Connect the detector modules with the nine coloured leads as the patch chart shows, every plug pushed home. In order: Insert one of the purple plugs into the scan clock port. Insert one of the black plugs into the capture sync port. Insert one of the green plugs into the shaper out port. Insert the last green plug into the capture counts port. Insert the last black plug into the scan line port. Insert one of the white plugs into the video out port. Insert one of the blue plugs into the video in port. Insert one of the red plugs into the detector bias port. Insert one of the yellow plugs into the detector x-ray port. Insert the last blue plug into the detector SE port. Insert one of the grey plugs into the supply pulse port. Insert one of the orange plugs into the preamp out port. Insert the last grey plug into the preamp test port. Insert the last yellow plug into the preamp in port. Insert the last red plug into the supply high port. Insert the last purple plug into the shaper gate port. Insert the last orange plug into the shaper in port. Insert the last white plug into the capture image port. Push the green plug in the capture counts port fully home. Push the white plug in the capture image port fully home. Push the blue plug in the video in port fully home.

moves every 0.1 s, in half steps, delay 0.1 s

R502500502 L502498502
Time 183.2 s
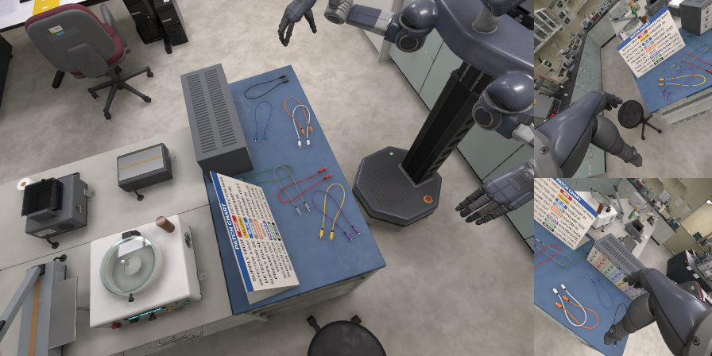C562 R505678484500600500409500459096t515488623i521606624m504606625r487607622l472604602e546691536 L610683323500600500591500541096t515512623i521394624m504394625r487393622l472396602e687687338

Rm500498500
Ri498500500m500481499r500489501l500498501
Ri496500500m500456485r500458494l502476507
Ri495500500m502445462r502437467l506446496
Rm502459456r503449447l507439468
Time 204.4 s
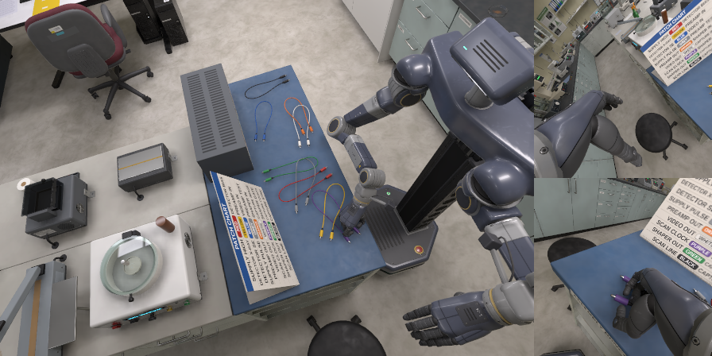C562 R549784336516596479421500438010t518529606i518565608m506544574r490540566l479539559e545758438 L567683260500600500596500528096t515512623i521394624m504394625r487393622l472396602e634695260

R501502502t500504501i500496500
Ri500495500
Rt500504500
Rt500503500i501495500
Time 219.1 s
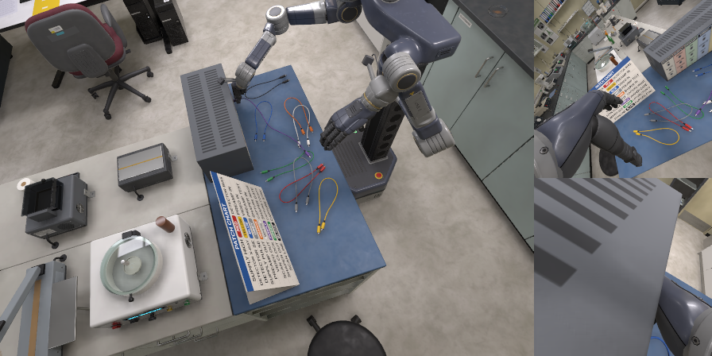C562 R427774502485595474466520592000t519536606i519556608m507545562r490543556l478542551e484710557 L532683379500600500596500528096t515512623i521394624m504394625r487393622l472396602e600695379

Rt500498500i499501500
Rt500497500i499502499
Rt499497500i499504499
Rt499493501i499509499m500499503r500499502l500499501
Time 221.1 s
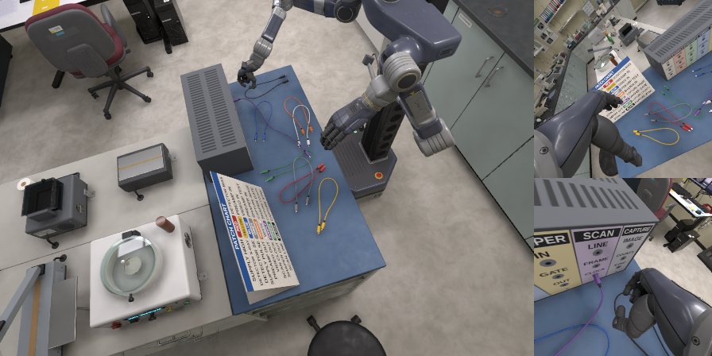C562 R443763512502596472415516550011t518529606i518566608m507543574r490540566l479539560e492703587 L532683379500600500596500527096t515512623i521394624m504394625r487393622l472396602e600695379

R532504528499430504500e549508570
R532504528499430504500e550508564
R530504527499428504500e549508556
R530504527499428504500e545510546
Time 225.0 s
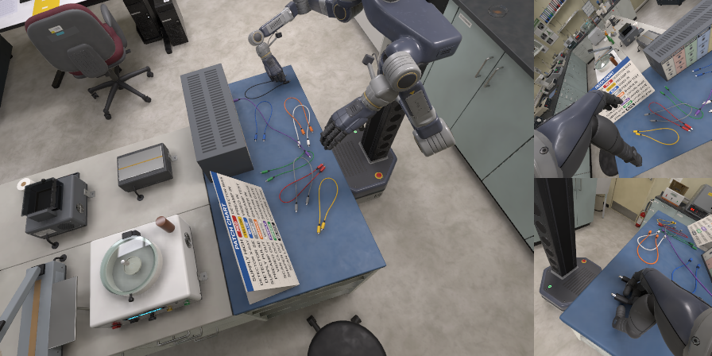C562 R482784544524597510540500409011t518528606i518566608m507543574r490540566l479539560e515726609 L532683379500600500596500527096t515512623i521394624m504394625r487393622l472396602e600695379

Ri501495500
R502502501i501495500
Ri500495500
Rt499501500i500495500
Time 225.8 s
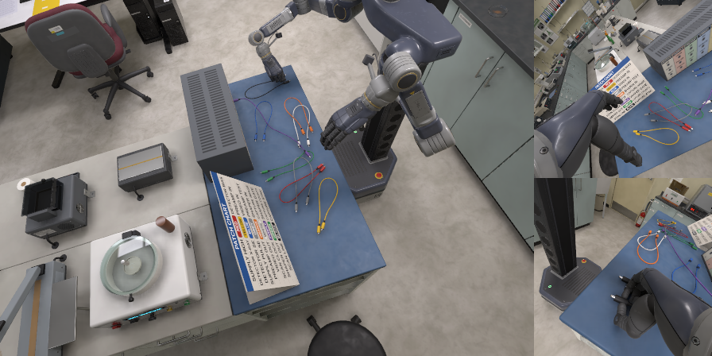C562 R482784544524597510541500409001t518533605i519557607m507543574r490540565l479539559e515726609 L532683379500600500596500527096t515512623i521394624m504394625r487393622l472396602e600695379

Rt501513494i502488494m500500497r500500497
R502500501t500508497i501492497m500500497r500500497l501501498
Rt500506498i501493498m500500497r500500497l500500498
Rt501509496i502491496m500500497r500500497l500500498
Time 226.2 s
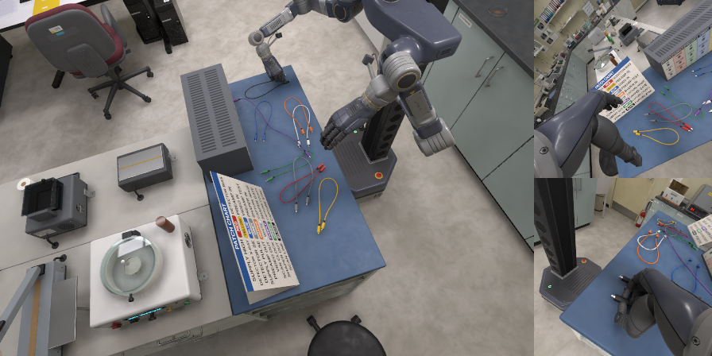C562 R482784544524597510540500409000t518535605i519556607m507543570r490540562l479540556e515726609 L532683379500600500596500527096t515512623i521394624m504394625r487393622l472396602e600695379

Rt501511495i502490494m500500497l500500498
Rt501513494i502488493m500500497r500501497l500501498
R502500501t502515492i503486491m500500497l500501498
R502490501t502517491i503484490m500501498l500501498
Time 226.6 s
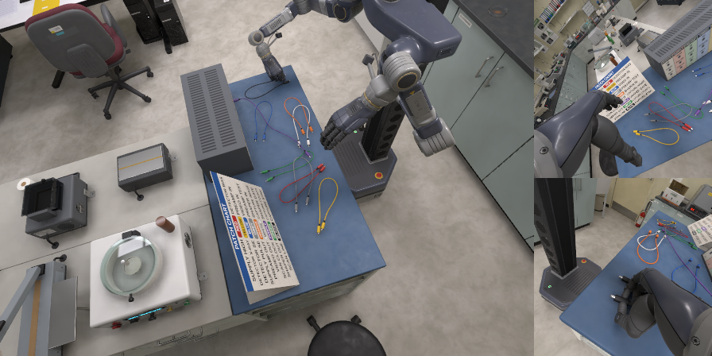C562 R482784544524597510540500409000t518535605i519556607m507543566r490540558l479540553e515726609 L532683379500600500596500527096t515512623i521394624m504394625r487393622l472396602e600695379

R502474501m500501498r499501499
R498448499502506501500t502513493i503488493r499501499l500501499e497472510
R492430498502516501500t501508496i501492496m500501498r500501499l500501499e499466512
R483428493502534501500t501506497i501493497r500501499e508468517
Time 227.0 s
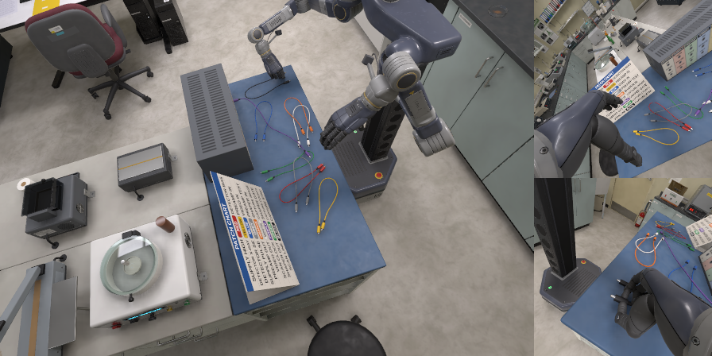C562 R482778544524597510539500408000t518535606i519556607m507544563r490542557l478541551e514723610 L532683379500600500596500527096t515512623i521394624m504394625r487393622l472396602e600695379

R476436491502552501500i501493496r500502499e519474522
R474460490504564501500e528484525
R474482488504570501500e533492524
R478494490504572499500t501509495i502491494m500500501e537494525
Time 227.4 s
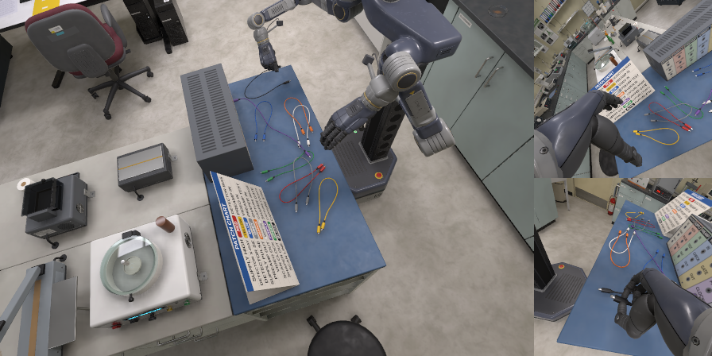C562 R477765541526597504504503400001t518535606i519556608m507545562r490543556l478542551e518717615 L532683379500600500596500527096t515512623i521394624m504394625r487393622l472396602e600695379

R483498493502574499500t501511494i502489493e540488526
R489500495502574499500t502513493i503488492
R493500494504574499500t502514492i503486491
R497498495502574499500t502512494i502488493
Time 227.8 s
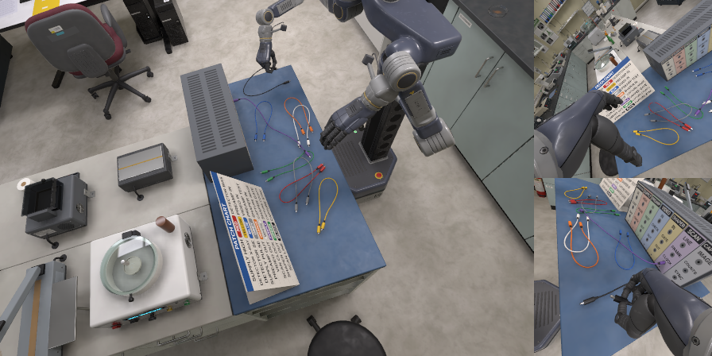C562 R473765539526596492451506413000t517535605i519556607m507545563r490543555l478542551e526715620 L532683379500600500596500527096t515512623i521394624m504394625r487393622l472396602e600695379

R501498496503574497500t502514493i503487492e517458513
R503500497501574496500t502516491i503485490
R505500497501574496500t502517490i502484489
R505498495501576496500
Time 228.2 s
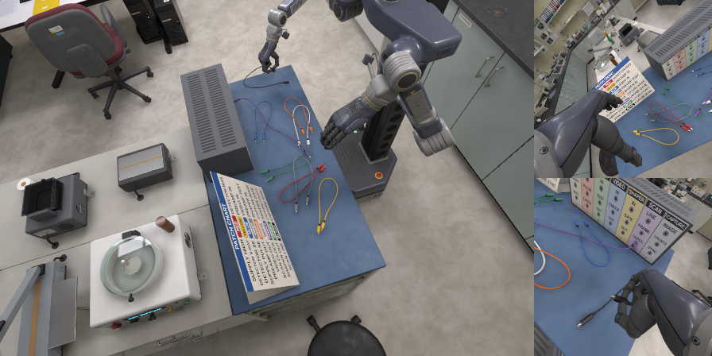C562 R472765537520596482412509453000t518535605i519556607m507545563r490543555l478542551e531707623 L532683379500600500596500527096t515512623i521394624m504394625r487393622l472396602e600695379

R505498495501576496500
R505500497499576496500
R503500497499576496500e446522470
R504500495499574496500
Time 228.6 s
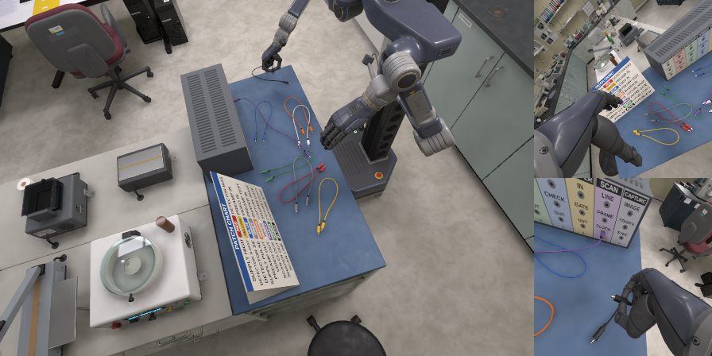C562 R473765536510596473401513507000t518535605i519556607m507545563r490543555l478542551e526708621 L532683379500600500596500527096t515512623i521394624m504394625r487393622l472396602e600695379

R504500495499574496500e429518451
R498500493497576495500
R484500489497576495500e425522429
R459502482497574495500e425520420
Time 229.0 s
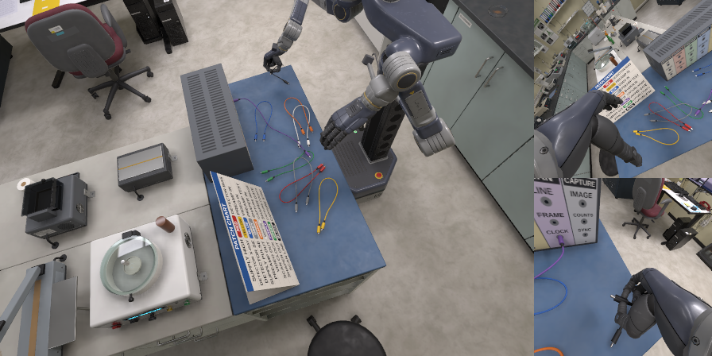C562 R472764534496595469421516559000t518535605i519556607m507545563r490543555l478542551e512713611 L532683379500600500596500527096t515512623i521394624m504394625r487393622l472396602e600695379

R437502474497570495500e431518416
R423510470497558497500e443516417
R420520469499542498500e456512427
R424528474498524499500e470510439
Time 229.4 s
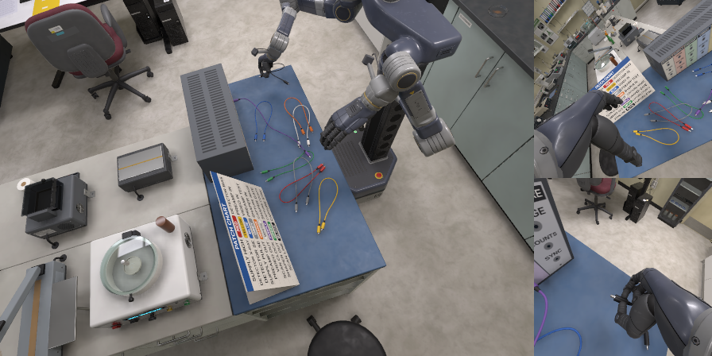C562 R459765529484595472460520589000t518535605i519556607m507545563r490543555l478542551e497717593 L532683379500600500596500527096t515512623i521394624m504394625r487393622l472396602e600695379

R433532479499512502500e478508452
R450528486
R469518491500502500500
R485508496
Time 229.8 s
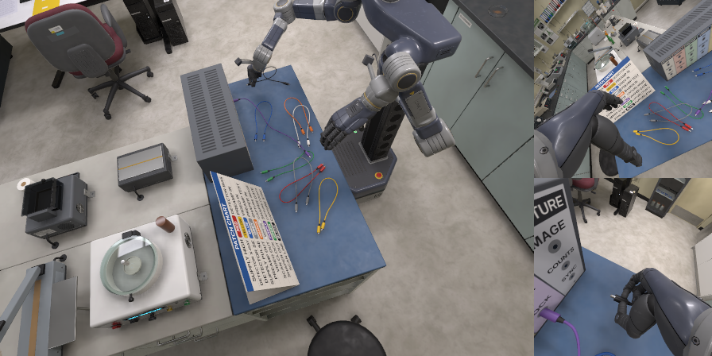C562 R444772524481595474472520594000t518535605i519556607m507545563r490543555l478542551e492719582 L532683379500600500596500527096t515512623i521394624m504394625r487393622l472396602e600695379

Rt502512494i502488493
Rt502508496i501492495m500500499
Rt502507497i501493496
hold
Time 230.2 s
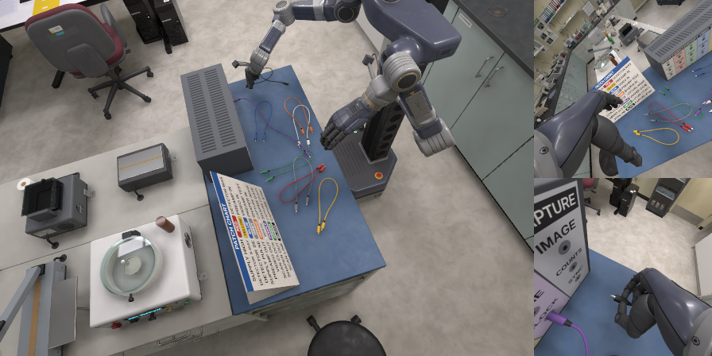C562 R442773523481595474472520594000t518535606i519556607m507545563r490543555l478542551e491719581 L532683379500600500596500527096t515512623i521394624m504394625r487393622l472396602e600695379

Rt501507497
R494500500
R480500496
R465500492499502498500
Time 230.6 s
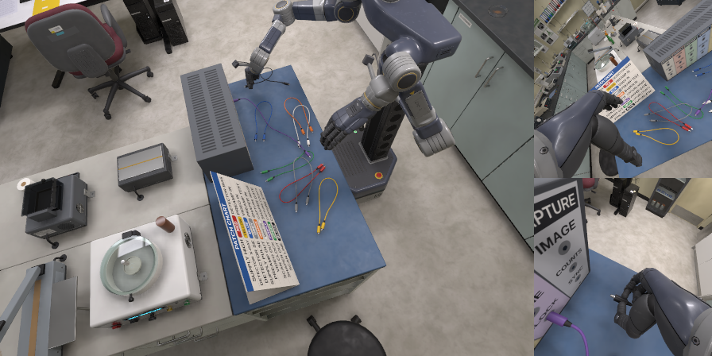C562 R441773523481595474472520594001t518535606i519556608m507545562r490543555l478542551e491719580 L532683379500600500596500527096t515512623i521394624m504394625r487393622l472396602e600695379

R453500491499504498500
R455502491501504498500e486490463
R467500493t501508496m500500501e488488470
R482500497t501507496
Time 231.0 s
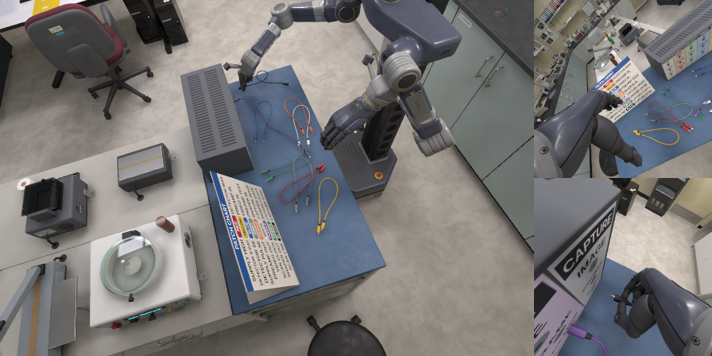C562 R432774521482595474475521595001t518535606i519556608m507545562r490543555l478542551e489718574 L532683379500600500596500527096t515512623i521394624m504394625r487393622l472396602e600695379

R494498500500500500500t501507497
hold
hold
R501500502
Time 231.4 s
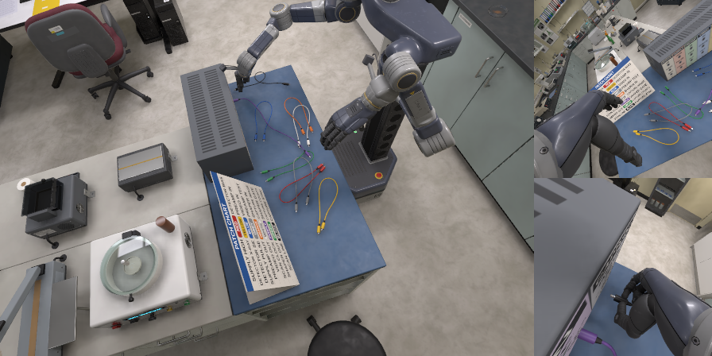C562 R429774520482595475475521595001t518535606i519556608m507545563r490543555l478542551e488717572 L532683379500600500596500527096t515512623i521394624m504394625r487393622l472396602e600695379

hold
hold
R492500500
R482500497
R482500497499500502500
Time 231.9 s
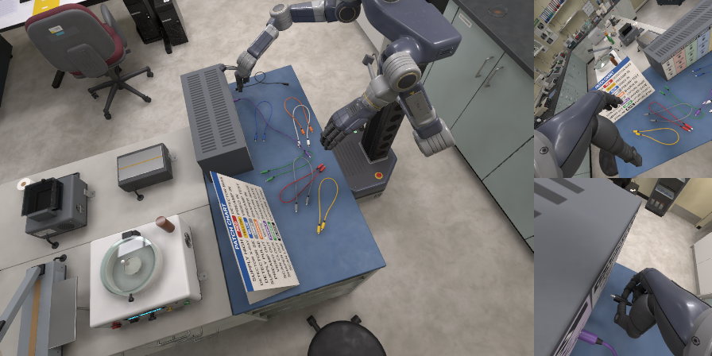C562 R428774520482595475475521595001t518535606i519556608m507545563r490543555l478542551e488717571 L532683379500600500596500527096t515512623i521394624m504394625r487393622l472396602e600695379

R488500497
R490498499
R492498498
R492498498
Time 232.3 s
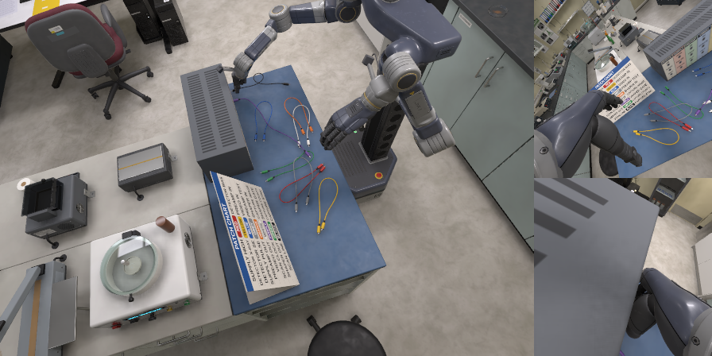C562 R425774519482595475475521595001t518535606i519556608m507545563r490543555l478542551e487717569 L532683379500600500596500527096t515512623i521394624m504394625r487393622l472396602e600695379

R491498495
R491498493t502509496i502491495
R490498493t502511495i502489494
R488498492t502513494i502488493
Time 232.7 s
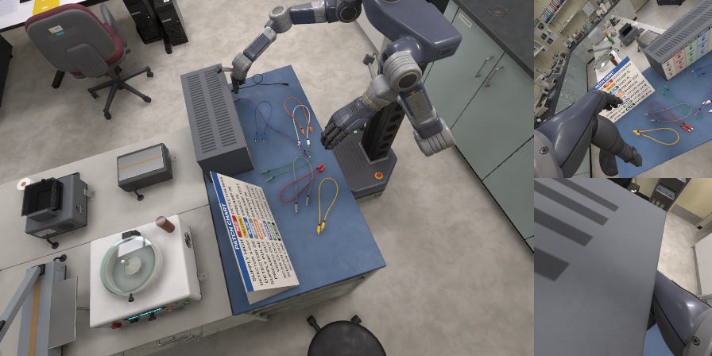C562 R424774518482595475475521595001t518535606i519556608m507545563r490543555l478542551e487717567 L532683379500600500596500527096t515512623i521394624m504394625r487393622l472396602e600695379

R488498492t502514492i503486491
R485498494t503515492i503484490
R486498492t504515491i501483488
R488496492i503483489
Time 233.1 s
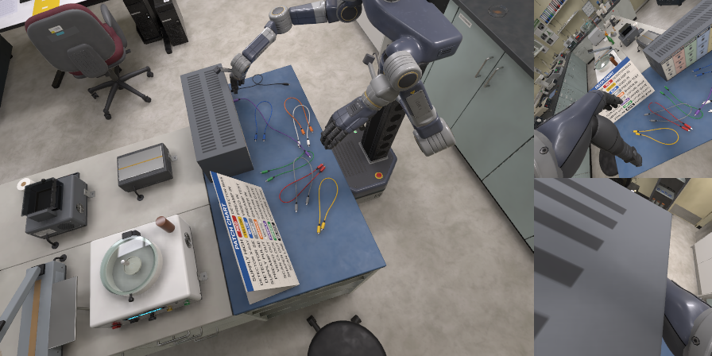C562 R422774518482595475476520595000t515536605i519557608m507545563r490543555l478542551e487717565 L532683379500600500596500527096t515512623i521394624m504394625r487393622l472396602e599695379

hold
hold
R504498501
R510498507
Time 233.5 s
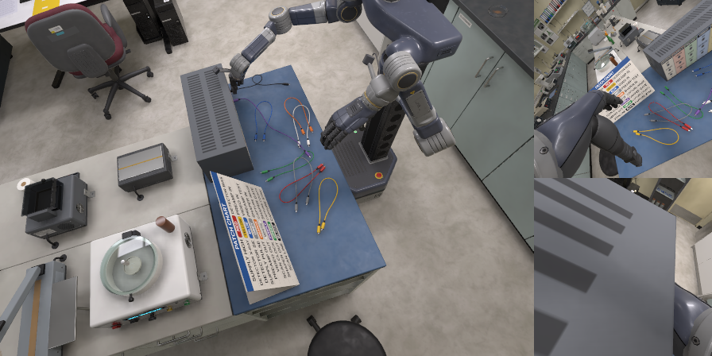C562 R422774517481595475476520595000t516536605i519557608m507545563r490543555l478542551e486717565 L532683379500600500596500527096t515512623i521394624m504394625r487393622l472396602e599695379

R510500507
Rt503512494i502487492
R509498505
Rt503514492i502485490
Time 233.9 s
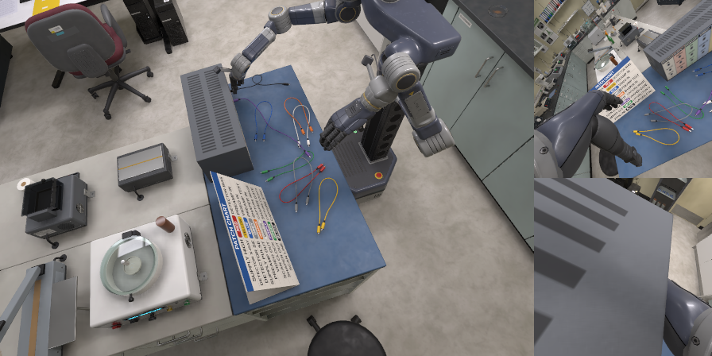C562 R422774518481595474475521595000t518536605i519556608m507545563r490543555l478542551e487717567 L532683378500600500596500528096t515512623i521394624m504394625r487393622l472396602e600695379

Rt502512494i501486491
Rt500504498i499495497
Rt500499500i501501500
Rt500498500i501502500
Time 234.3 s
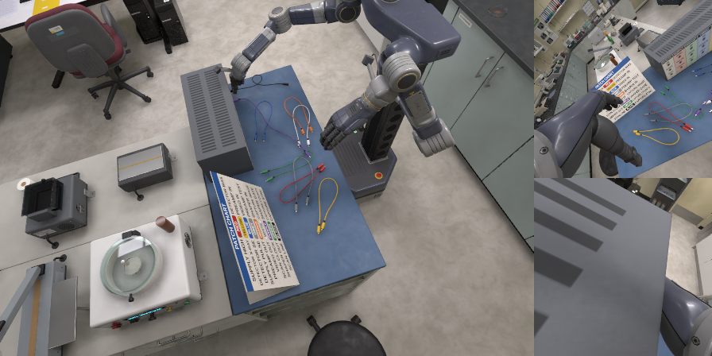C562 R422774518481595474475521595000t519535606i519556608m507545563r490543555l478542551e487717567 L532683379500600500596500527096t515512623i521394624m504394625r487393622l472396602e600695379

R505500504t500497501i501503500
Rt499496501i500504500
Rt499493501i499508500m500499505r500498504l500498504
Rt499496500i498506500m500499506l500499503
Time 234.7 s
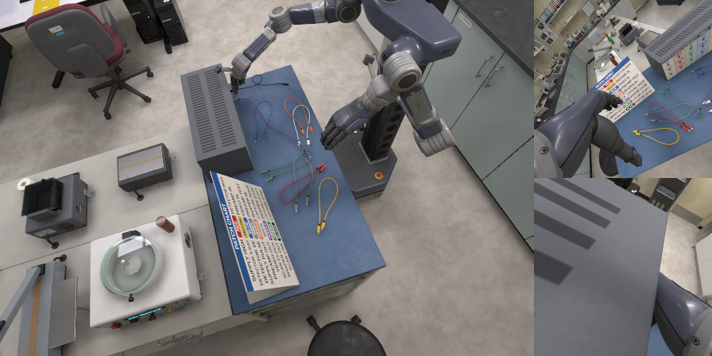C562 R423774518481595474475521595006t519532607i520560608m507545563r490543555l478542551e487717567 L532683379500600500596500527096t515512623i521394624m504394625r487393622l472396602e600695379

Rt499499499m500500506r500498507l501498506
Rm499500506r500499504l501500503
R503496503i499500500m499500505l500500503
R507490504m500499504r500500502l500500502e499490504
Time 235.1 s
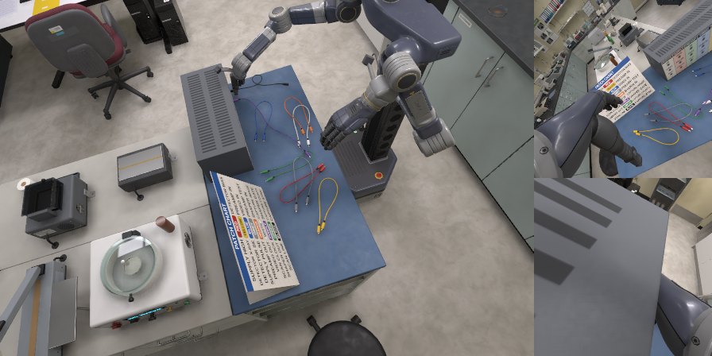C562 R423774518481595475475521595012t517528606i518566608m506544570r490541562l479540556e487717567 L532683379500600500596500527096t515512623i521394624m504394625r487393622l472396602e600695379

R515480506r500500502
R529472506m500500501r500500502
R546468505500498500500r500500502l500500501
R568474501502496501500
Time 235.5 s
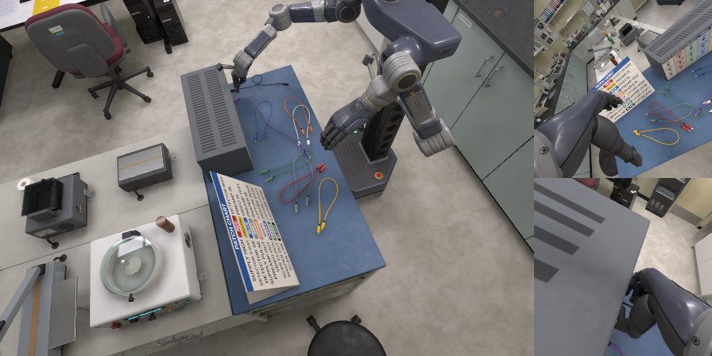C562 R426770519481595474475521595011t517528606i517566608m506543574r490541564l478540558e487715570 L532683379500600500596500527096t515512623i521394624m504394625r487393622l472396602e600695379

R586486491504496501500e506500523
R593498474506492502500l501499501e501504502
R590504453508488502500e495510474
R576508422512484503500e486506434
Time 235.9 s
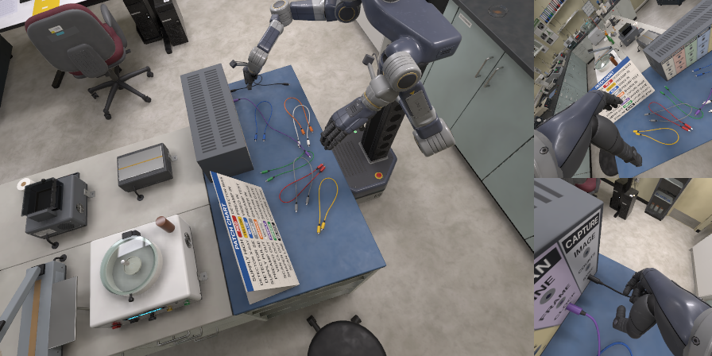C562 R443767516481595476471518594011t517528606i517566608m506543574r490541566l478540559e488716575 L532683379500600500596500527096t515512623i521394624m504394625r487393622l472396602e600695379

R554508397515480504500e482500401
R533508385515478506500e487494384
R513508383512480508500e497490380
R486504396510484507500e506488393
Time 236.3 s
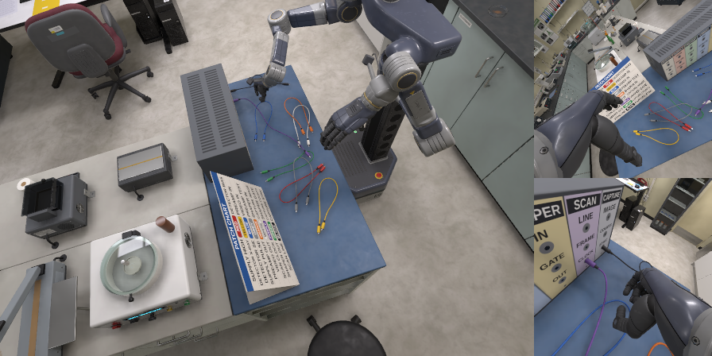C562 R456769495480597483457507590011t517528606i517566608m506543574r490541566l479539560e485716556 L532683379500600500596500527096t515512623i521394624m504394625r487393622l472396602e600695379

R467502413507488504500e512488408
R465502442501492502500e510488434
R474500468499496502500e509494463
R487500488
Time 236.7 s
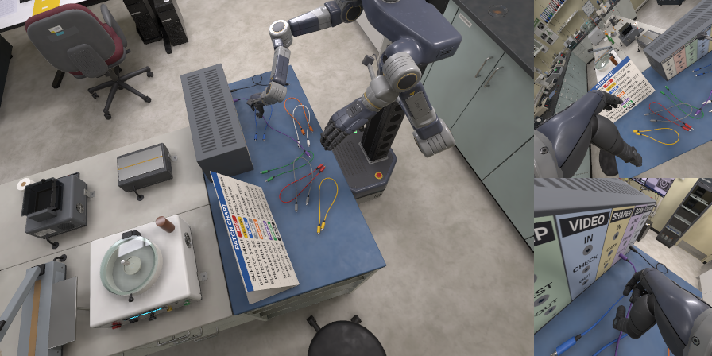C562 R450770476478597487449500586011t517528606i517566608m506543574r490541566l479539560e487713535 L532683379500600500596500527096t515512623i521394624m504394625r487393622l472396602e600695379

R497500497
hold
hold
hold
hold
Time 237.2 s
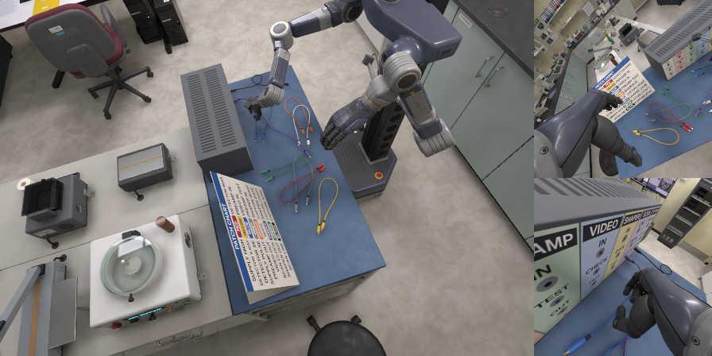C562 R448770474478597487449500586011t517528606i517566608m506543574r490541566l479539560e488713533 L532683379500600500596500527096t515512623i521394624m504394625r487393622l472396602e600695379

R501498504
hold
R501498504
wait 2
R501498502
B500502500
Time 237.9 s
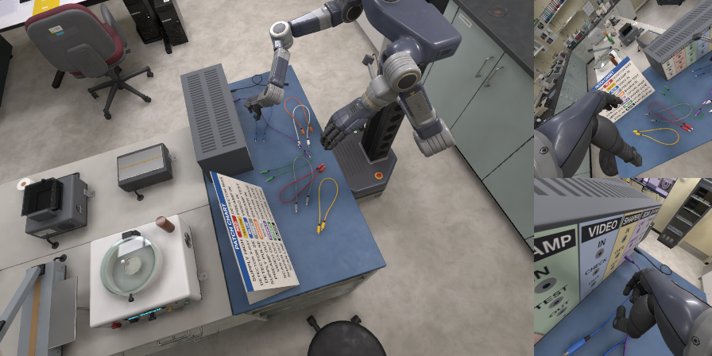C562 R448770474478597487449500586011t517528606i517566608m506543574r490541566l479539560e488713533 L532683379500600500596500527096t515512623i521394624m504394625r487393622l472396602e600695379

B500509500
B500518500
B500528500
B500537500
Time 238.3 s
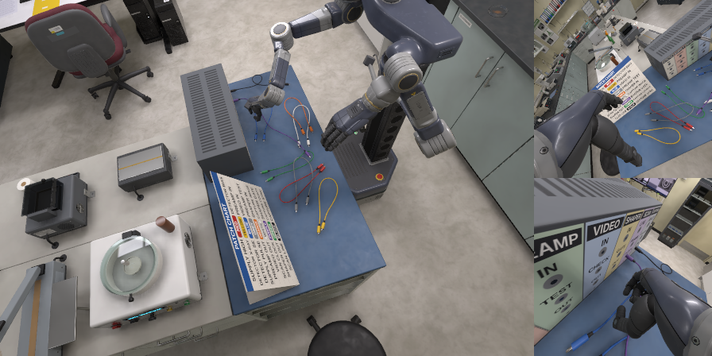C562 R449770471478597486449500586011t517528606i517566608m506543574r490541566l479539560e489713530 L532682376500600500596500527096t515512623i521394624m504394625r487393622l472396602e601695375

B500544500
B500550500
B500554500
B499557500
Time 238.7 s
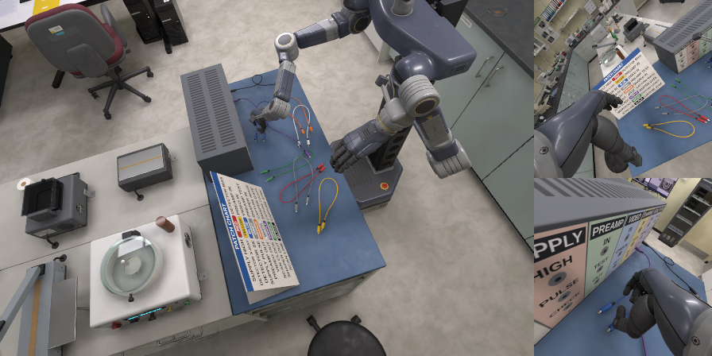C562 R454770452478597487448500586011t517528606i517566608m506543574r490541566l479539560e494713511 L538683357500600500596500527096t515512623i521394624m504394625r487393622l472396602e606695357

B499559500
B500559500
B500557500
B500553501
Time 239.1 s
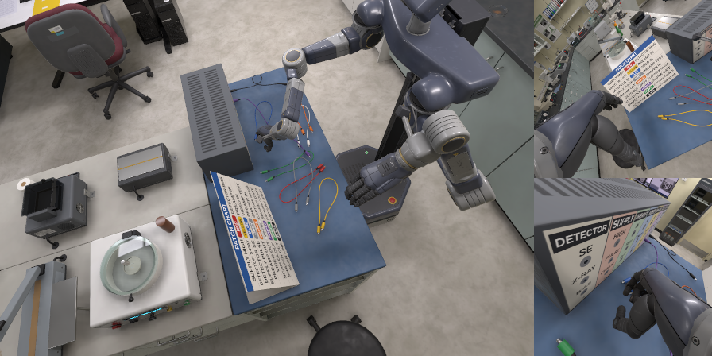C562 R462770428478597487449500586011t517528606i517566608m506543574r490541566l479539560e501713487 L546683332500600500596500527096t515512623i521394624m504394625r487393622l472396602e613695332

B500548500
B500542500
B500535500
B500526500
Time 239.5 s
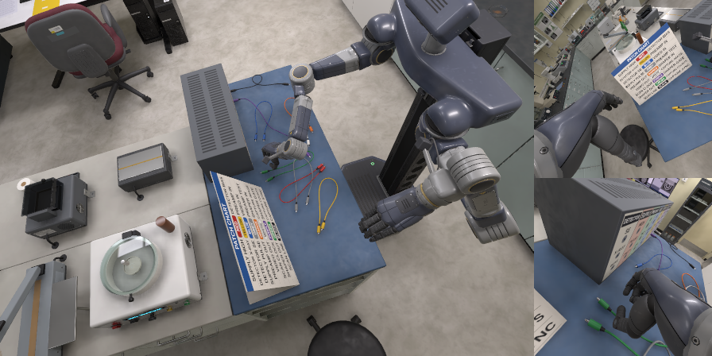C562 R468770407478597487449500586011t517528606i517566608m506543574r490541566l479539560e507713466 L551683311500600501596500527096t515512623i521394624m504394625r487393622l472396602e619695312

B500516500
B500507500
hold
hold
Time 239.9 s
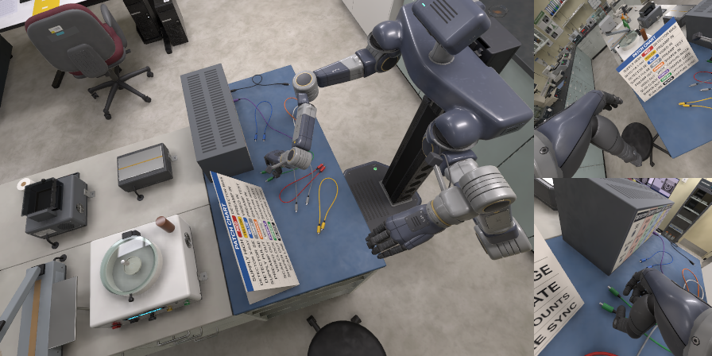C562 R470770399478597487449500586011t517528606i517566608m506543574r490541566l479539560e509713459 L554683303500600501596500528096t515512623i521394624m504394625r487393622l472396602e621695304

hold
hold
R502514492500502500500 L502500499
R499530487500506500500
